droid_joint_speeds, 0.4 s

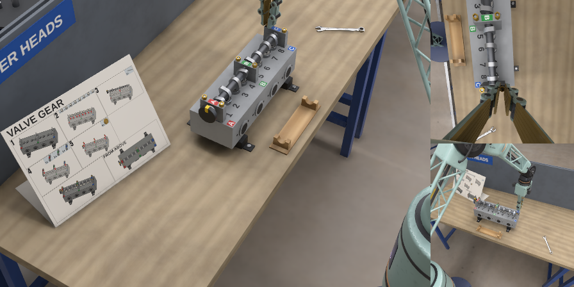R joints 28 37 90 0 53 -106, 763 -390 203, 0 0 -100, 98 -20 0, 12. Torso joints 120. Camera 59 1106 1438, 35 -58 -74, -86 -51 0

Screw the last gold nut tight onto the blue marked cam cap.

[0.00, 0.00, 0.00, 0.01, -0.01, 1.53, 1.00, 0.000]
